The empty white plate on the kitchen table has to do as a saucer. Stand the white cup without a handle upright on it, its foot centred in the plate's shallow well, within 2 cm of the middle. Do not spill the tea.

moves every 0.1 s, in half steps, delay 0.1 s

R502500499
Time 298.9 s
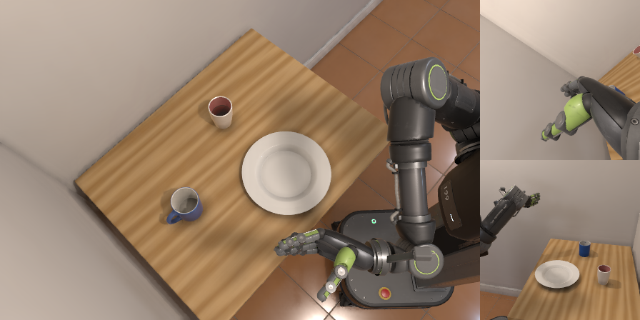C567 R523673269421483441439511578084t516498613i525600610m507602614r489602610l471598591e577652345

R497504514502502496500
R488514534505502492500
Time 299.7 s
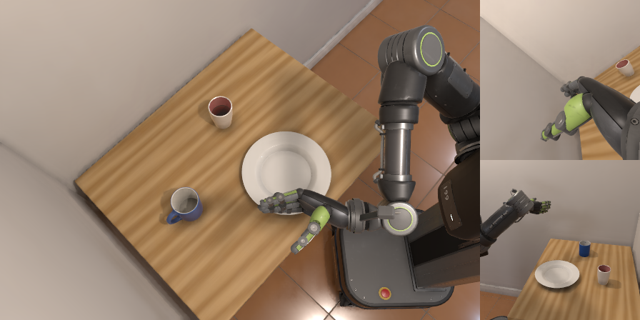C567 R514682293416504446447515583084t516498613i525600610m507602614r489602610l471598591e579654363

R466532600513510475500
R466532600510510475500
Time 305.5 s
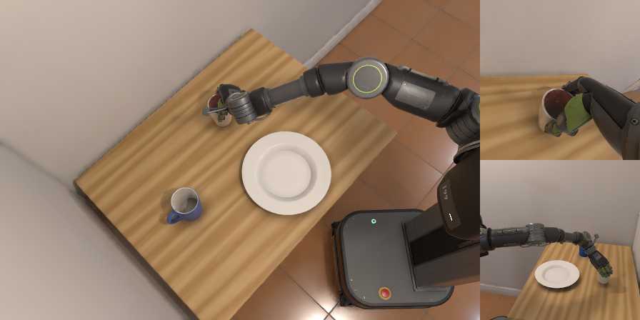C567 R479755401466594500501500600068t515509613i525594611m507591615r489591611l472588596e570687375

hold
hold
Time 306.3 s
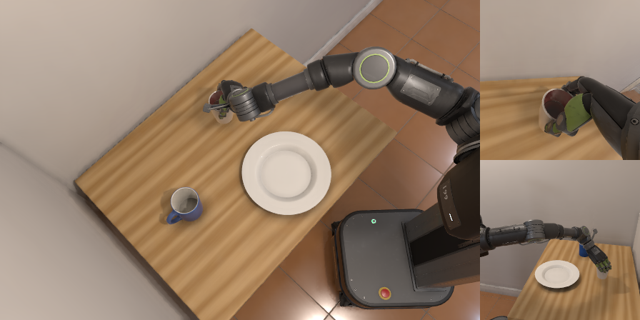C567 R482748398466594501503500600068t515509614i525595611m507591615r489591611l472588595e573681378

R567486431500510500500t504519499
R572492428500510500500
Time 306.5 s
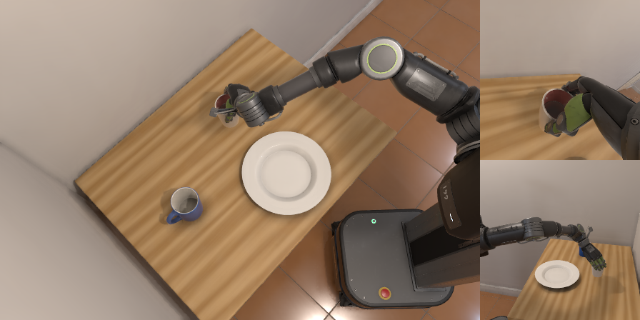C567 R487746393465594502505500600068t515509614i525595611m507591615r489591611l472588595e575677380

R572494428499508498500
R572496428499508498500
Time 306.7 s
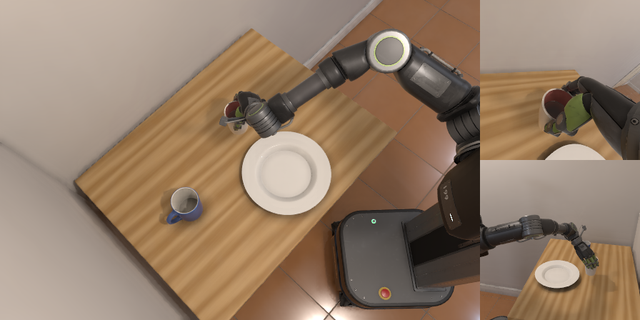C567 R494745386465594503509500600068t516509614i525595611m507591615r489591611l472588595e577674382

R572498428499510498500e507488503
R572498428500510500500e504490500
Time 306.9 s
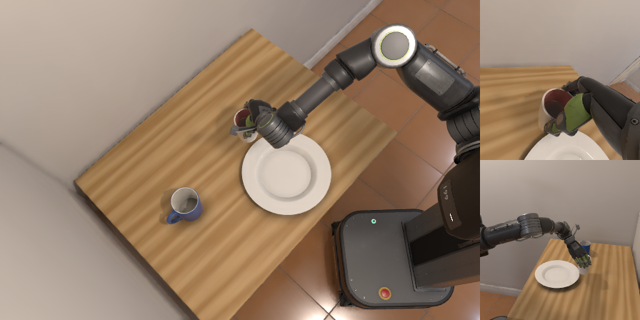C567 R502745379465594504511500599068t517509614i525595611m506591615r489591611l472589595e579671382

R571498426500510500500e501490494
R571500426499508498500
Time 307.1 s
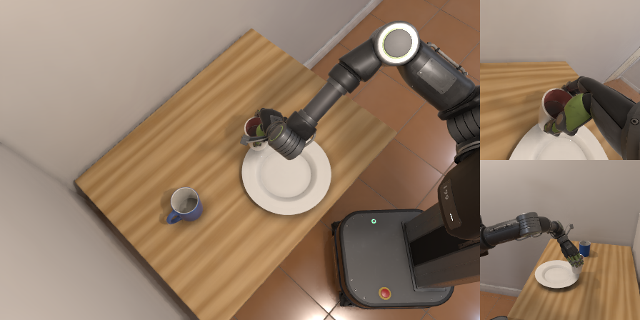C567 R509745372465594505515500599068t517509614i525595611m506591615r489591611l472589595e580670382

R572506428501508497500
R563514436501508497500
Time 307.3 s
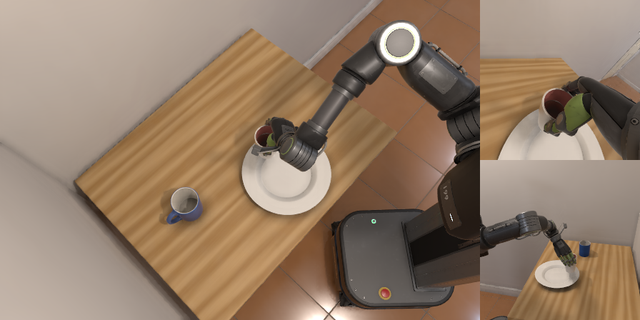C567 R516745364465594506518500598068t517509614i525595611m506591615r489591611l472589595e579669381

R554522447499508498500
R536526463499506498500
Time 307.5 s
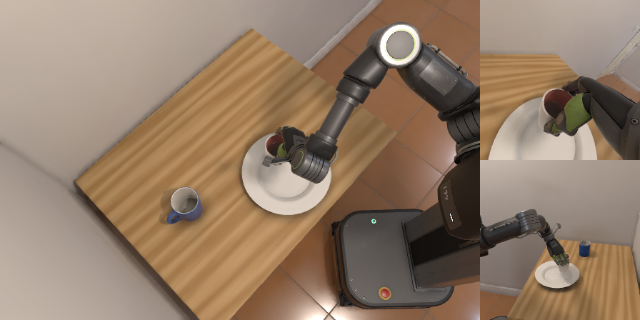C567 R523747358466594507520500598068t517509614i525595611m506591615r489591611l472589595e578669379

R522526479500504500500
R510516489
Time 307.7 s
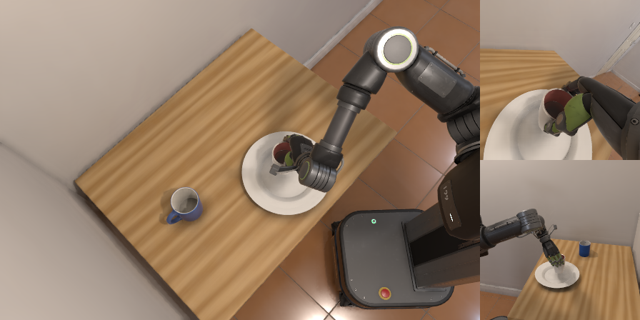C567 R526750354466594508523500597068t517509614i525595611m506591615r489591611l472589595e576669377

hold
hold
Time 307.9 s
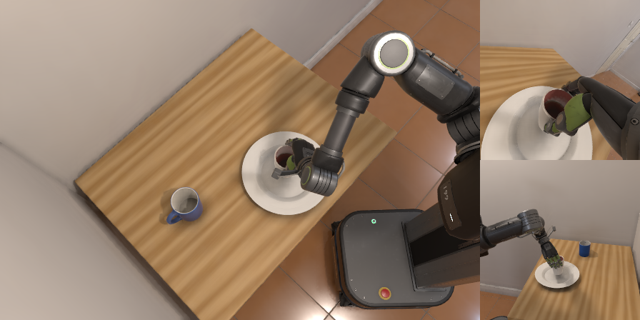C567 R527752353466594508523500597068t517509614i525595611m506591615r489591611l472589595e575670376

hold
R503508498
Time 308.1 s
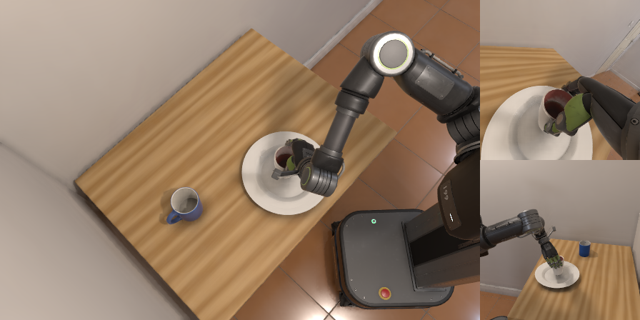C567 R527752353466594508523500597068t517509614i525595611m506591615r489591611l472589595e575670376

R503518498
R503520498
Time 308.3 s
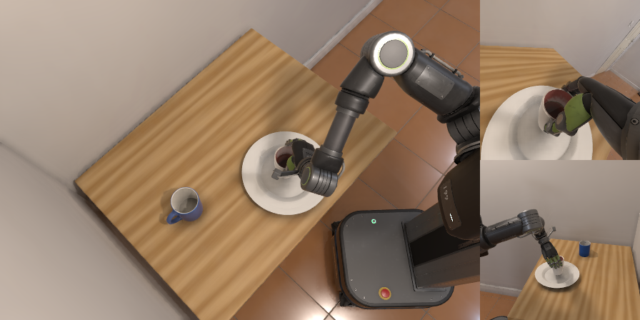C567 R527753353466594508523500597068t517509614i525595611m506591615r489591611l472589595e575671376

R502514496
R502510496t501519498
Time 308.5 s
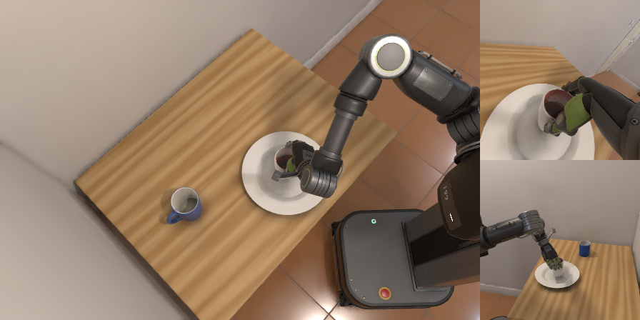C567 R528755353467594508523500597068t517509614i525595611m506591615r489591611l472589595e574672376

R502508496
hold
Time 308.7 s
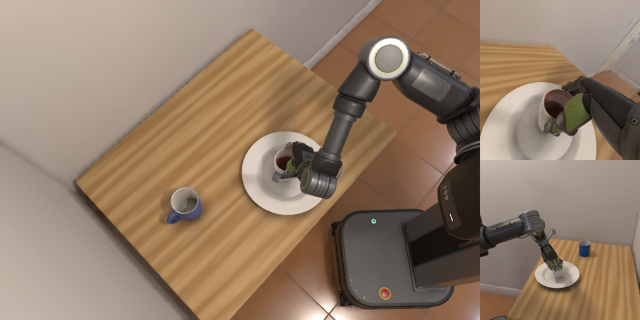C567 R528757353467594508523500597068t516509614i525595611m506591615r489591611l472589595e574672375

hold
hold
